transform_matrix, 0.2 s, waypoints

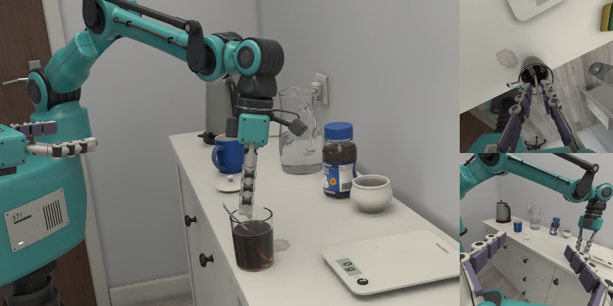R 456 -146 1065, 18 97 -13, 97 -20 -12, 116. L 721 -14 922, -9 -19 -98, 53 -84 11, 20. Camera 1246 -821 1307, -54 79 -29, 84 54 -9
right matrix: 0.145 0.972 0.185 0.456 0.105 -0.201 0.974 -0.146 0.984 -0.122 -0.131 1.065; gripper: 0.116
left matrix: 0.840 0.535 -0.087 0.721 0.513 -0.837 -0.188 -0.014 -0.173 0.114 -0.978 0.922; gripper: 0.020

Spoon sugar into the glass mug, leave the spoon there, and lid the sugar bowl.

right matrix: 0.144 0.972 0.185 0.457 0.106 -0.201 0.974 -0.145 0.984 -0.121 -0.132 1.064
left matrix: 0.841 0.535 -0.082 0.715 0.514 -0.837 -0.189 -0.005 -0.169 0.117 -0.979 0.962
